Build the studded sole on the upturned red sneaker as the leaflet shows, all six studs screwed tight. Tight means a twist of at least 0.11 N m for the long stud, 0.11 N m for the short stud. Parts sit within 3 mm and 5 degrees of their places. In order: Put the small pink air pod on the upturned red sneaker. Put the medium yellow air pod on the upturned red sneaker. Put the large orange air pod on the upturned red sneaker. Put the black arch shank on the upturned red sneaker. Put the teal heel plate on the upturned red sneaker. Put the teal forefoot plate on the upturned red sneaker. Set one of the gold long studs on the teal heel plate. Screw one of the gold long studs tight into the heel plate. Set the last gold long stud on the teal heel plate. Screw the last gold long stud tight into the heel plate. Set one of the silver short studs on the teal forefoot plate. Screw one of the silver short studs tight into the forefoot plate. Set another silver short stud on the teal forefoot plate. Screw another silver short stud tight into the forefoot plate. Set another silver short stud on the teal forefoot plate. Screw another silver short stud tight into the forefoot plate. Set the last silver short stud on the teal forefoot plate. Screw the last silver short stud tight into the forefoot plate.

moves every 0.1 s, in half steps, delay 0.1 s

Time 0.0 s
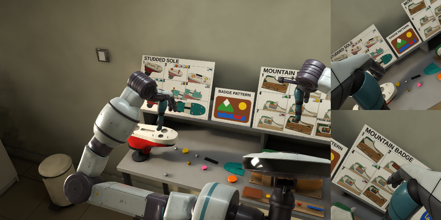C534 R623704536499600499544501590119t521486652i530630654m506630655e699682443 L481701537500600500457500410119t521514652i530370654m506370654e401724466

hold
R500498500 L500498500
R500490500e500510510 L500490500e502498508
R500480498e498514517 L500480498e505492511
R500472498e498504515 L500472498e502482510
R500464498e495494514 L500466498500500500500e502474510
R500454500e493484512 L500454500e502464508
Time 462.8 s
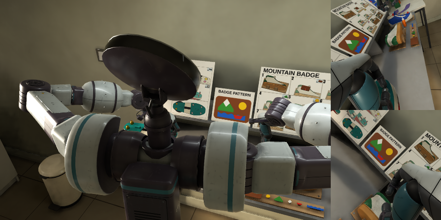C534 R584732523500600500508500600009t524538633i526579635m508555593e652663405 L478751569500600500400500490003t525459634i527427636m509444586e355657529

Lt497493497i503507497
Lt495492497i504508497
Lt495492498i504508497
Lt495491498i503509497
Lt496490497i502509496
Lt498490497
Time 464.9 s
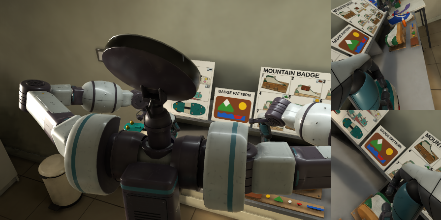C534 R584732523500600500508500600009t524538633i526579635m508555593e652663405 L478751569500600500400500490003t525459634i527427636m509444586e355657529

Lt495492497i504508497
Lt495491498i504508497
Lt495490498i503509497
hold
Lt499490497i499508497
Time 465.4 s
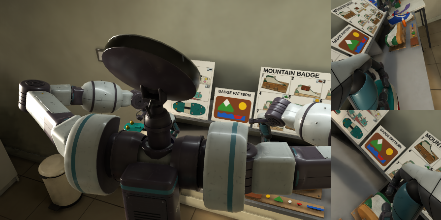C534 R584732523500600500508500600009t524538633i526579635m508555593e652663405 L478751569500600500400500490000t517458634i534430636m509444586e355657529

Lt497499499i503500499
Lt496501499i505498499
Lt497503500i503496500
Lt502505500i498494500
Lt509506500i492494500
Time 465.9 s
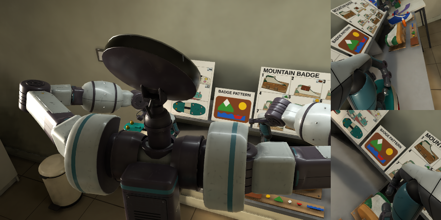C534 R584732523500600500508500600009t524538633i526579635m508555593e652663405 L478752569500600500400500490000t511457633i539430635m509444586e355657529

Lt513505500i489495500
Li491498500
Lt506498499i496502499
Lt502493498i499507498
Lt501491498i501509498
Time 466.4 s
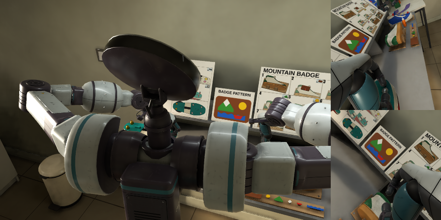C534 R584732523500600500508500600009t524538633i526579635m508555593e652663405 L478752569500600500400500490008t524463634i527424635m509444586e355657529

Lt499493499
Li501507498
Lt497493498i502507498
Lt496493497i503507497
Lt496492497i504507497
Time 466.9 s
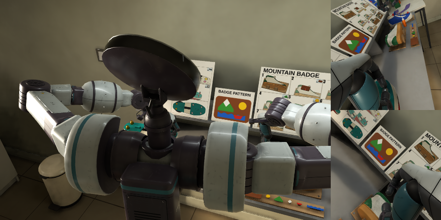C534 R584732523500600500508500600009t524538633i526579635m508555593e652663405 L478751569500600500400500490003t524459634i527427636m509444586e355657529

Lt496491497i504508497
Lt495491497i503508497
Lt496490497i502509497
Lt498490497
Lt497497499i503501499
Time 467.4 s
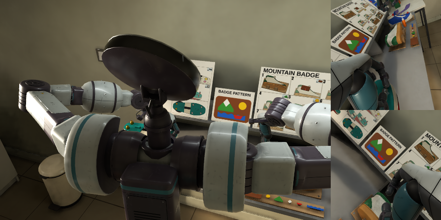C534 R584732523500600500508500600009t524538633i526579635m508555593e652663405 L478751569500600500400500490000t516457634i534430636m509444586e355657529

Lt496500500i504498500
Lt497502500i504496500
Lt500504500i500495500
Lt506506500i494494500
Lt511505500i489494500
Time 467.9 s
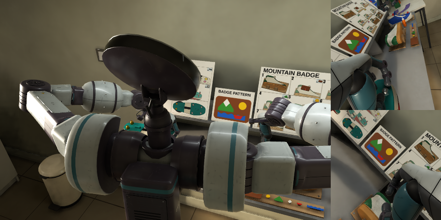C534 R584732523500600500508500600009t524538633i526579635m508555593e652663405 L478752569500600500400500490001t511458634i539428636m509444586e355657529

Lt512504500i490496500
L500502500t508500499i494501499
Lt504495499i498506499
Lt501491498i500509498
Lt499492498i501508498
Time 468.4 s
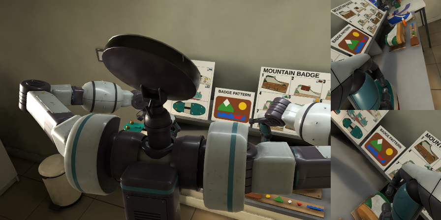C534 R584732523500600500508500600009t524538633i526579635m508555593e652663405 L478752569500600500400500490006t525461633i527425635m509444586e355657529

hold
Lt498493498
Lt497493497i502507497
Lt496492497i504507497
Lt496492497i505508497
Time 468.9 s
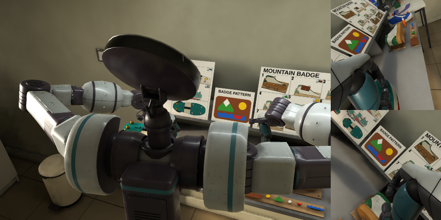C534 R584732523500600500508500600009t524538633i526579635m508555593e652663405 L478752569500600500400500490003t524459634i527427636m509444586e355657529

Lt495491497i504509497
Lt496490498i502509497
hold
Lt497496499i502502499
Lt496499499i503499499
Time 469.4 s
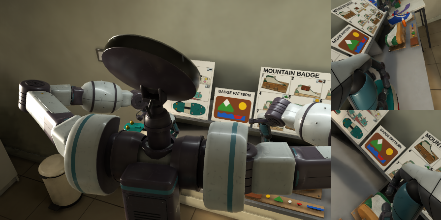C534 R584732523500600500508500600009t524538633i526579635m508555593e652663405 L478751569500600500400500490000t515457634i535431636m509444586e355657529

Lt495501499i504497499
Lt498503500i502496500
Lt504505500i497494500
Lt510506500i491494500
Lt512505500i488495500
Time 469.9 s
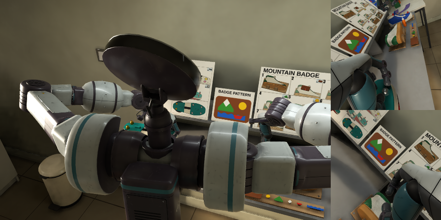C534 R584732523500600500508500600009t524538633i526579635m508555593e652663405 L478752569500600500400500490003t512459634i538427635m509444586e355657529

Lt509502500i492499500
Lt505497499i497504499
Lt502492498i500508499
Lt501491498i501509499
Lt499493499i501506499
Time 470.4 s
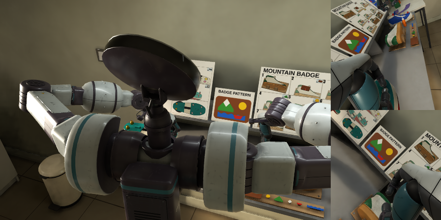C534 R584732523500600500508500600009t524538633i526579635m508555593e652663405 L478752569500600500400500490004t525460633i527427635m509444586e355657529

Li501506498
Lt498493497i502506497
Lt497492497i503507497
Lt496492497i504507497
Lt495491497i504508497
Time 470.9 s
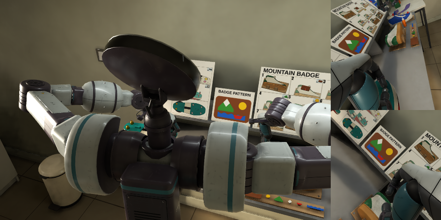C534 R584732523500600500508500600009t524538633i526579635m508555593e652663405 L478752569500600500400500490003t523459634i528428636m509444586e355657529

Lt495490497i503509497
Li502509497
Lt499490498
Lt497498500i503500500
Lt496501500i504497500
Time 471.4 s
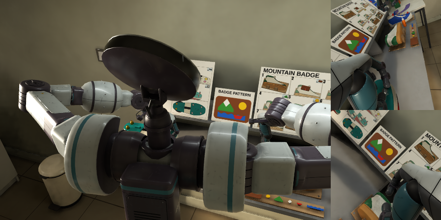C534 R584732523500600500508500600009t524538633i526579635m508555593e652663405 L478751569500600500400500490000t514456634i536432636m509444586e355657529

Li503496500
Lt501505500i499495500
Lt508506500i493494500
Lt512505500i489494500
Lt511503500i490497500
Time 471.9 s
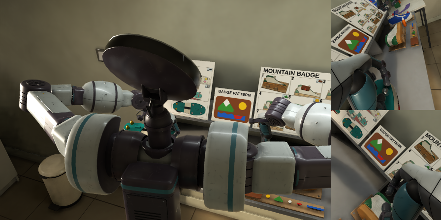C534 R584732523500600500508500600009t524538633i526579635m508555593e652663405 L478752569500600500400500490005t514460634i536426636m509444586e355657529

Lt507499499i495501499
Lt503494498i499506498
Lt501491498i501509498
Lt499492498i501508498
hold
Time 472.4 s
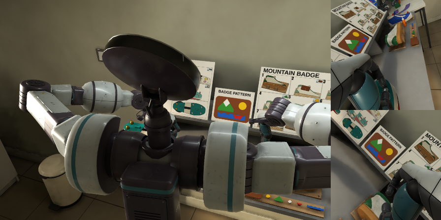C534 R584732523500600500508500600009t524538633i526579635m508555593e652663405 L478752569500600500400500490003t525459633i527427635m509444586e355657529

Lt498493498
Lt497493497i503507497
Lt496492497i504508497
Lt495491497i504508497
Lt495491497i503508497
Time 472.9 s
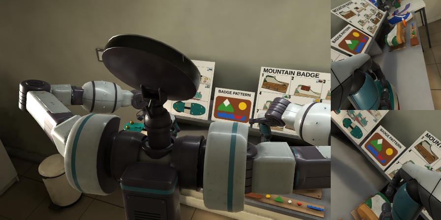C534 R584732523500600500508500600009t524538633i526579635m508555593e652663405 L478752569500600500400500490002t523459634i530428636m509444586e355657529

Lt496490497i502509497
Lt498490497
Lt496496500i502502500
Lt496499500i504498500
Lt495501500i504497500
